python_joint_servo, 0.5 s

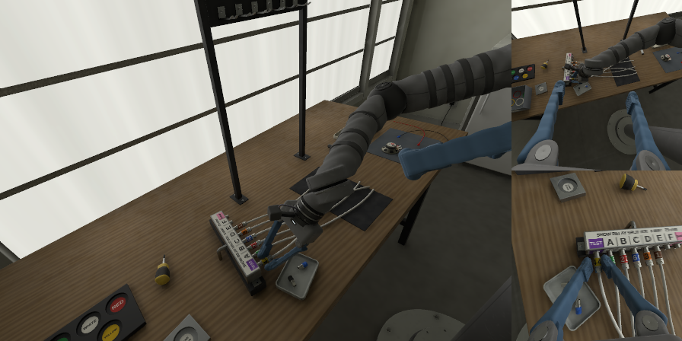R joints 70 11 -92 77 -155 65 16, 668 76 48, 54 26 -80, 66 -72 22, 18. L joints 68 54 -27 142 -123 109 -14, 404 139 412, 47 -54 -70, -82 -55 -13, 124. Camera 562 420 584, 24 -77 -59, -97 -22 -11
right.servo_j([1.230, 0.192, -1.610, 1.351, -2.708, 1.130, 0.275])
right.gripper.move(0.018)
left.servo_j([1.181, 0.947, -0.474, 2.472, -2.154, 1.896, -0.236])
left.gripper.move(0.124)

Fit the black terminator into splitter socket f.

right.servo_j([1.299, 0.281, -1.612, 1.490, -2.554, 1.132, 0.095])
left.servo_j([1.180, 0.947, -0.473, 2.472, -2.154, 1.896, -0.236])
